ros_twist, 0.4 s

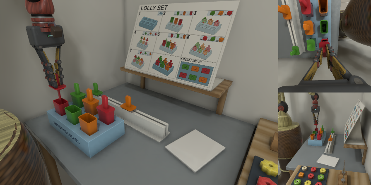R 359 116 188, 0 -1 -100, -100 9 0, 12. Camera 74 -431 394, 75 51 -42, 57 -82 1

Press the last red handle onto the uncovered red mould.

twist: {linear: {x: 0.000, y: -0.001, z: -0.095}, angular: {x: 0.00, y: 0.00, z: 0.00}}
gripper: {position: 0.007}
